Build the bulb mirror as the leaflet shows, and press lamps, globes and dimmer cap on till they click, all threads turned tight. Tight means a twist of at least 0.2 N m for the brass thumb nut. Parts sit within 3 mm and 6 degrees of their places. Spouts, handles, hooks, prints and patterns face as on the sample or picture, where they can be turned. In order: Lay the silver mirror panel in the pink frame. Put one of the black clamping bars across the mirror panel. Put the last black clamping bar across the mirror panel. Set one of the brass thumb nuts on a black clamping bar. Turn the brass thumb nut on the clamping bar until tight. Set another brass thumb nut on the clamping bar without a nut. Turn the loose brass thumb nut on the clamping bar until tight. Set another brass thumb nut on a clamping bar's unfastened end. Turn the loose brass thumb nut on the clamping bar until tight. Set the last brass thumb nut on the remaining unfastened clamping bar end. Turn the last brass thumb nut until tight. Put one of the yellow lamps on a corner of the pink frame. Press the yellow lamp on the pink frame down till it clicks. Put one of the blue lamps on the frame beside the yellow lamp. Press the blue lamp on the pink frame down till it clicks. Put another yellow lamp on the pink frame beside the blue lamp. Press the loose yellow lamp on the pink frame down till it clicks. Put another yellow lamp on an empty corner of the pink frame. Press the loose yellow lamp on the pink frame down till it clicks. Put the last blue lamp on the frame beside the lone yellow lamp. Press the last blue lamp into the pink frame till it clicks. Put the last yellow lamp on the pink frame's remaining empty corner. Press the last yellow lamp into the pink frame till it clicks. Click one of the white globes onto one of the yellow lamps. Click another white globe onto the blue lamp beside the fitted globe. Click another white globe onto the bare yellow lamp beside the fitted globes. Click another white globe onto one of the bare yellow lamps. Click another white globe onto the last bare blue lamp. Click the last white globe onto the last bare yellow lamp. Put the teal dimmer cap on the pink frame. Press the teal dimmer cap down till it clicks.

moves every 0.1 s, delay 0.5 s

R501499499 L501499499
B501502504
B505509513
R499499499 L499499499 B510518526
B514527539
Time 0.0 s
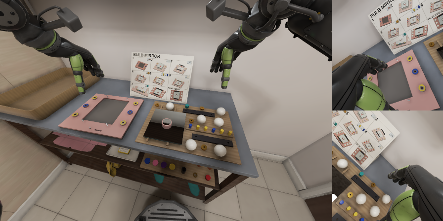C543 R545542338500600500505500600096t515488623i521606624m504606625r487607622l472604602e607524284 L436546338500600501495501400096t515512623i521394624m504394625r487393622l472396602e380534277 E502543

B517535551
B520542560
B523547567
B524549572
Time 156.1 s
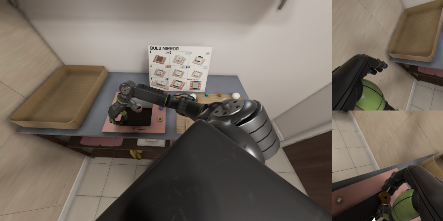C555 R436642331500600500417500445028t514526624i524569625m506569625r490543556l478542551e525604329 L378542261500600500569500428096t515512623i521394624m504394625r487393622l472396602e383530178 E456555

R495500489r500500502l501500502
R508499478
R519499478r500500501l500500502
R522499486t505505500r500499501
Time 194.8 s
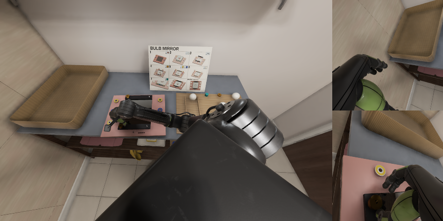C555 R435643330499600501414498552042t514518624i524575625m506575625r490541566l478539560e529618312 L378542261500600500569500428096t515512623i521394624m504394625r487393622l472396602e383530178 E456555

hold
Rt501502500m500499500
Rt501501500i500496500m500496500
hold
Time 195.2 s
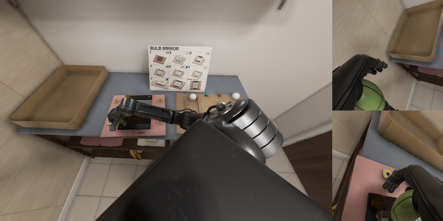C555 R433643328498600500406498533042t514517624i524574625m507574625r490541566l478539560e530615316 L378542261500600500569500428096t515512623i521394624m504394625r487393622l472396602e383530178 E456555

R501499500
Rt501507499i500501500
Rt502518497i499496499m499495498r500500498l501500498
Rt503530492i499489497m499489496r500500497l501500497
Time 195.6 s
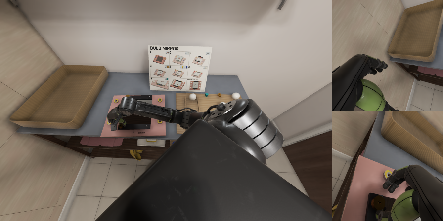C555 R433643328498600500405499530042t514517624i524574625m507574625r490541566l478539560e530615317 L378542261500600500569500428096t515512623i521394624m504394625r487393622l472396602e383530178 E456555

Rt504536489i499486497m499487495
Rt505531489r500500497l501500497
Rt504493503i501508503m501509504r500500502l500500502
Rt504476507r500500502l500500502
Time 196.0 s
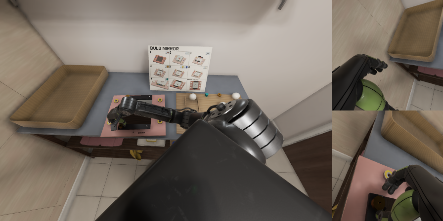C555 R433643328499600500405499530038t514518624i524571625m507570625r490541566l478539560e530615317 L378542261500600500569500428096t515512623i521394624m504394625r487393622l472396602e383530178 E456555

Rt503469509
Rt504470506r500500502l500500502
Rt505470505i500501500
Rt506469504l500500501
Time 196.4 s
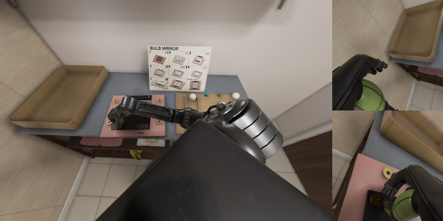C555 R433642328498600500405498530000t514548616i522558622m506558620r490541562l479539556e530615317 L378542261500600500569501428096t515512623i521394624m504394625r487393622l472396602e382530178 E456555

Rt506468503
Rt508477500
Rt501501500
R500499501t497507499i500498500m500498500
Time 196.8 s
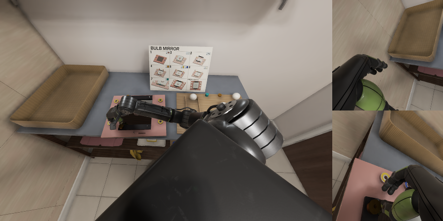C555 R433641328497600501405497530018t513537622i524569625m507569625r490540566l479539559e530615317 L378542261500600500569500428096t515512623i521394624m504394625r487393622l472396602e384530178 E456555

R499498502t496511499
R498496502t497512499
R498493502500501500500t499503500
R498489502500504500500t500508500i500505500m500505500
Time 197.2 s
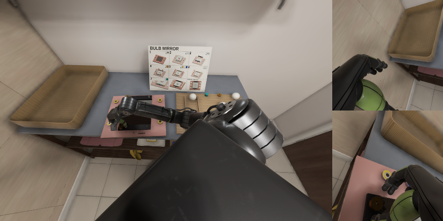C555 R433642328498600500405498530050t519504625i524569625m507569625r490540566l479539560e530615317 L378542261500600500569501428096t515512623i521394624m504394625r487393622l472396602e383530178 E456555

R497485502500506499500t501508500
R498486501499506498500t501507500i500504500
R500489501500505499500t500502500
R501493501500503500500
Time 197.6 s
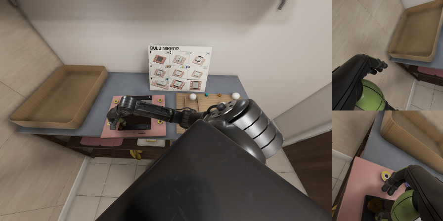C555 R433642328499600500405499530038t514515624i524568625m507568625r490540566l479539560e529615317 L378542261500600500569500428096t515512623i521394624m504394625r487393622l472396602e383530178 E456555

Rt500499500
hold
hold
hold
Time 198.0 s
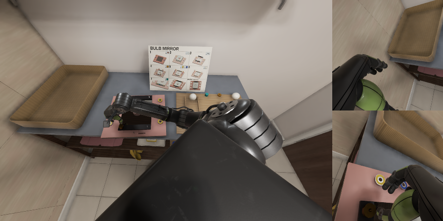C555 R431637329500600499407501538035t515522625i524572625m507572625r490540566l479539560e525614318 L378542261500600500569500428096t515512623i521394624m504394625r487393622l472396602e383530178 E456555

R502499499500504500500t500499500
R503499498500509500500
R504500496500513500500
R505500496500516500500
R505500495500517500500
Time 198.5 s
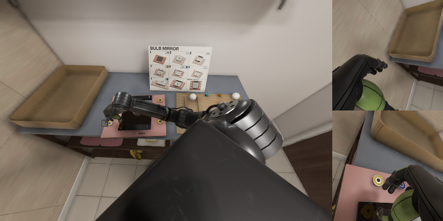C555 R431636329500600499408500540036t515522625i524572625m507573625r490540566l479539560e524614318 L378542261500600500569500428096t515512623i521394624m504394625r487393622l472396602e383530178 E456555

R505500495501518500500
R505500495501518500500e493502494
R505500496500518500500e494498502
R505500497500518500500e493496504
